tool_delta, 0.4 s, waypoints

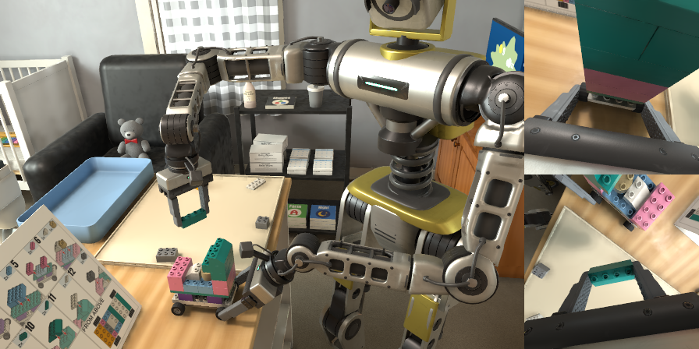R -192 530 823, 0 100 0, -76 0 -65, 62. L -106 664 694, -75 64 13, 18 0 98, 89. Base. Camera 686, -3 47 88, 100 6 0

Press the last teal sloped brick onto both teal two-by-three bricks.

R593532479499500441490 L499499502500500500481 B500500500
